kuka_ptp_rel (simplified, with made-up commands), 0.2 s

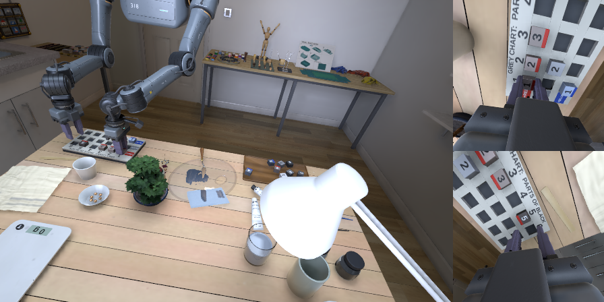R joints 17 -3 -1 76 -29 -94 -41, 520 -182 71, 0 0 -100, 95 -32 -1, 35. L joints 35 -6 -28 46 -48 -75 -18, 525 14 35, 0 0 -100, -100 3 0, 24. Torso joints 521. Base. Camera 1197 460 616, -80 -1 -59, -11 99 13

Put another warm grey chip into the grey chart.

L: PTP_REL {A1 0.16, A2 -0.08, A3 -0.15, A4 -0.36, A5 0.25, A6 0.28, A7 -0.21}
L: GRIP(34.2)
